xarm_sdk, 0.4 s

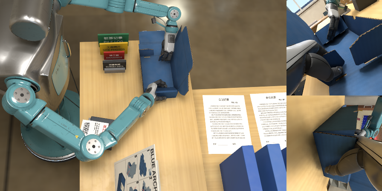R 598 -1 30, 72 16 -67, -18 98 5, 43, tips 16 34 126, 18 95 124, 3 89 127. L 583 208 16, -13 -23 -96, -24 95 -20, 0, tips 22 -42 122, 20 -54 126, 4 -48 122. Base. Camera 476 -663 1453, 2 41 -91, 99 10 6
right.set_servo_cartesian([597.9, -0.8, 29.8, 176.2, 47.6, -172.5])
right.set_gripper_position(380)
right.move_thumb(16.3, 33.8, 126.3)
right.move_index(18.4, 94.9, 123.6)
right.move_middle(3.1, 88.7, 126.9)
left.set_servo_cartesian([582.7, 208.3, 15.8, -168.5, -10.4, -168.2])
left.set_gripper_position(0)
left.move_thumb(22.2, -42.1, 122.3)
left.move_index(19.7, -54.2, 126.2)
left.move_middle(4.5, -47.8, 121.6)
base.move(0.0, 0.0, 0.0)

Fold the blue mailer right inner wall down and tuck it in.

right.set_servo_cartesian([601.3, -1.3, 20.3, 177.6, 47.6, -171.7])
right.set_gripper_position(358)
right.move_thumb(17.0, 35.5, 126.1)
right.move_index(18.7, 89.5, 124.1)
right.move_middle(3.5, 89.2, 126.2)
left.set_servo_cartesian([577.7, 210.6, -4.1, -169.8, -11.8, -168.2])
left.move_thumb(16.8, -50.9, 119.4)
left.move_index(19.6, -41.0, 121.2)
left.move_middle(4.4, -47.8, 123.7)
base.move(0.0, -0.1, 0.0)
